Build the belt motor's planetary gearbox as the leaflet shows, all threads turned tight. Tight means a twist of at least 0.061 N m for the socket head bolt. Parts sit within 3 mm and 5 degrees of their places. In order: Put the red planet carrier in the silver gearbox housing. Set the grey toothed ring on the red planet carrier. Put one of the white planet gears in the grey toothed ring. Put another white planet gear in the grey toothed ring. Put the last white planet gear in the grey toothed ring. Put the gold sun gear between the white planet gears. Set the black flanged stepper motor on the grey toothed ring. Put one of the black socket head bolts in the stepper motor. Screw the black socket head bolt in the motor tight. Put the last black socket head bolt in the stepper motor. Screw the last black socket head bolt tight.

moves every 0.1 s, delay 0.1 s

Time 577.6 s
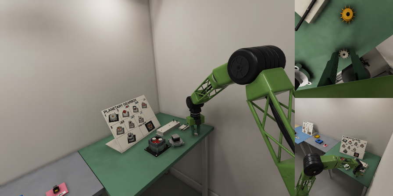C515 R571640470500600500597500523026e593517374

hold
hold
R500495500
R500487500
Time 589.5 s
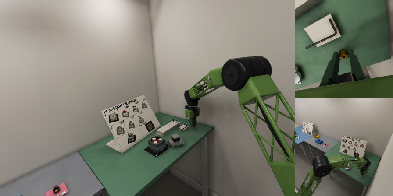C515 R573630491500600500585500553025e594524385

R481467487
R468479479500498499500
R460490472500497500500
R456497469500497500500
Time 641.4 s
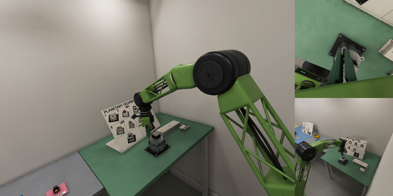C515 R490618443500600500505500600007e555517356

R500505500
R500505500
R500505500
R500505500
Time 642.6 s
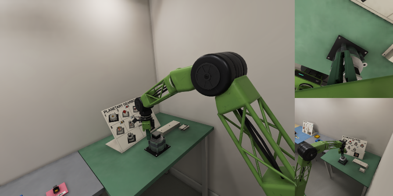C515 R490625443500600500505500600007e554518358

hold
R500500500
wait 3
R500500500500500500510
R500500500500500500507
hold
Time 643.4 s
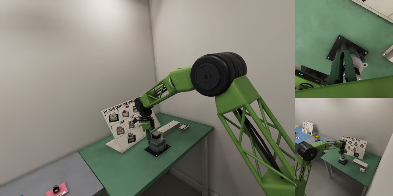C515 R490625443500600500505500600010e554518358

hold
R501500501
R505499503
R503499505
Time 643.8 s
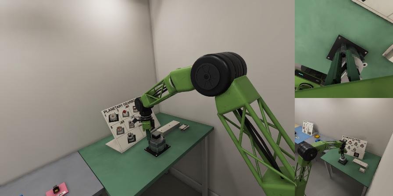C515 R490625444500600500505500600014e554518358

R491499504
R483500501
R488501494
R499500490
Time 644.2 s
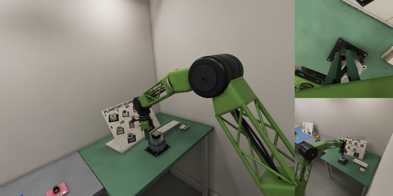C515 R487625444501600500505500600014e553519359

R513499492
R519500498
R514499504
R501500509
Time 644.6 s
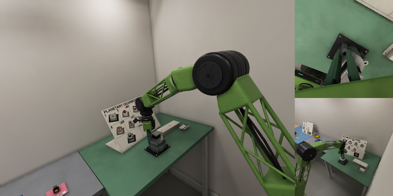C515 R492625443500600500505500600014e555517357

R487501508
R482501501
R487501494
R499500490
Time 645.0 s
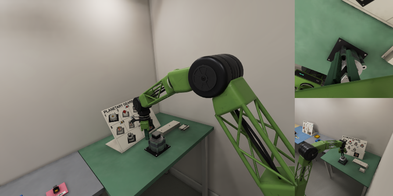C515 R487625444501600499505500600014e553519359

R513499492
R520500498
R515499504
R501500509
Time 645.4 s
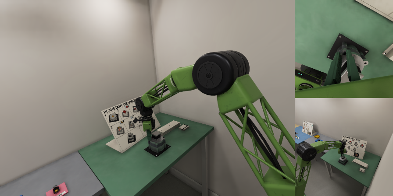C515 R492625443500600500505500600014e556517357

R487501508
R482501501
R487501494
R499500490
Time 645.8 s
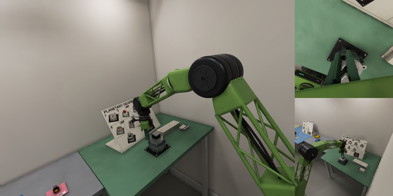C515 R487625443501600499505500600014e552519359

R513499492
R519500498
R515500504
R501501509
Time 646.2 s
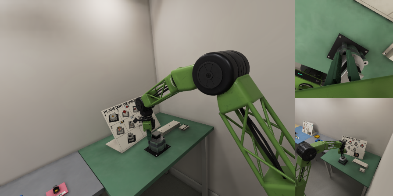C515 R492625443500600501505499600014e556517357

R488500508
R482500501
R487500494
R499500489
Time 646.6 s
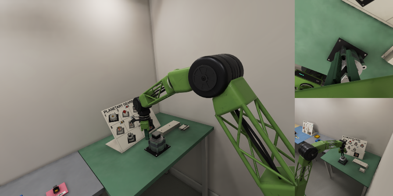C515 R487625444501600500505500600014e552519359

R513500492
R520500498
R515499504
R502500509
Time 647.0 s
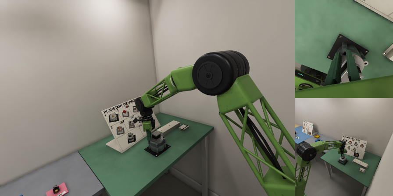C515 R492624443500600500505500600014e556517357

R487501508
R482501501
R487501494
R499500489
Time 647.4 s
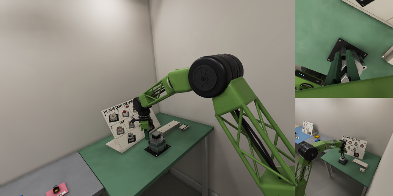C515 R487625444500600500505500600014e552519359

R513499492
R520500498
R516499504
R501500509
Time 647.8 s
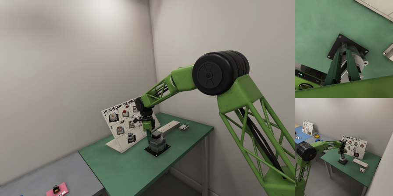C515 R492624443500600500505500600014e556517357

R488501508
R483501502
R490501498
R500500495500497501500
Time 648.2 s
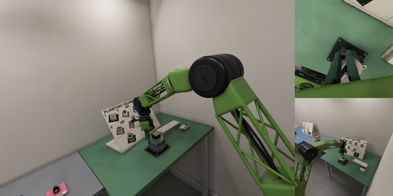C515 R487625444501600500505500600014e552519359

R507499496500490501500
R509499499500480500500
R505500500500469500500
R501500500500462500500
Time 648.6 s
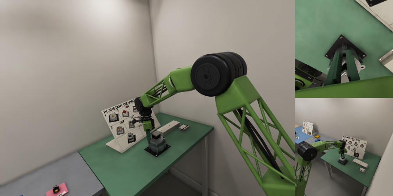C515 R490625443500600500484500599014e554518358

R500500500500470500500
R500500500500486500500
hold
hold
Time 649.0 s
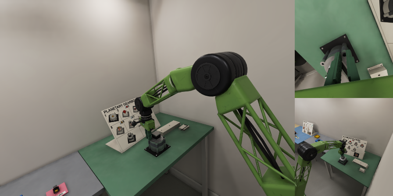C515 R490625443500600500451500587014e554518358

R500500500500500500486
hold
hold
hold
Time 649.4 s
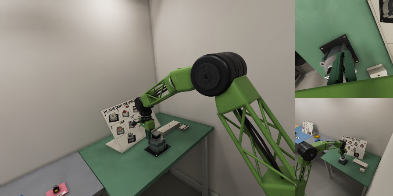C515 R490625443500600500451500587007e554518358

hold
hold
R500500499500504500500
R500500499500519500500
